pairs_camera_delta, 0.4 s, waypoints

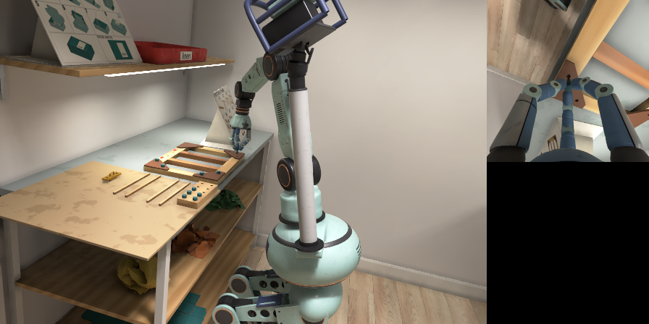R -23 -68 1722, -12 95 30, -95 -19 24, 11, tips 0 -12 147, 12 7 147, -14 7 147. Base. Camera 534, 12 -95 -31

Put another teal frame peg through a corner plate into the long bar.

position x=-2 y=+14 z=+4 grip=-11 thumb thumb_x=+0 thumb_y=+4 thumb_z=-2 index index_x=-4 index_y=-3 index_z=-2 middle middle_x=+4 middle_y=-2 middle_z=-2 | base forward=+0 left=+0 turn_left=+0.0
